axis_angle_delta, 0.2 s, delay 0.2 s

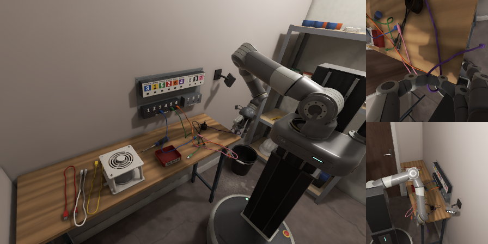R -69 -381 888, 61 -2 -79, -79 0 -61, 0, tips 0 -10 158, 30 94 176, 0 7 160, -30 94 176. Base. Camera 845 128 1562, -55 -63 -55, -78 62 7

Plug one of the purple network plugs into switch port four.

position: 0.0 0.0 0.0; thumb: 0.0 2.2 -1.5; index: 0.0 0.0 0.0; middle: 0.0 -3.4 -2.6; ring: 0.0 0.1 0.0
base: 0.0 0.0 0.0
